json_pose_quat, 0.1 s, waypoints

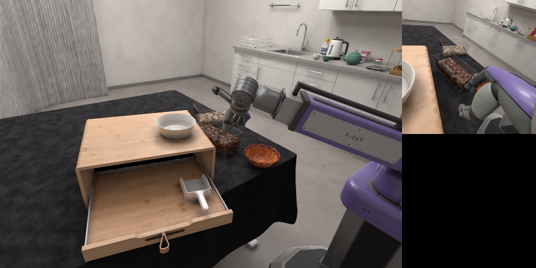R 307 -503 210, 19 -29 -94, -90 -44 -5, 39, tips 15 20 122, 23 74 123, 6 74 123, -8 31 78, -18 32 70. Camera 849 60 594, -53 -70 -47, -81 58 4
{"arm": {"position": [0.307, -0.503, 0.210], "rotation": [0.075, 0.832, -0.526, 0.161], "gripper": 0.039, "thumb": [0.015, 0.020, 0.122], "index": [0.023, 0.074, 0.123], "middle": [0.006, 0.074, 0.123], "ring": [-0.008, 0.031, 0.078], "little": [-0.018, 0.032, 0.070]}}

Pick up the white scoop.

{"arm": {"position": [0.384, -0.438, 0.185], "rotation": [0.072, 0.778, -0.583, 0.224], "index": [0.024, 0.073, 0.123], "middle": [0.007, 0.074, 0.123], "little": [-0.018, 0.033, 0.071]}}
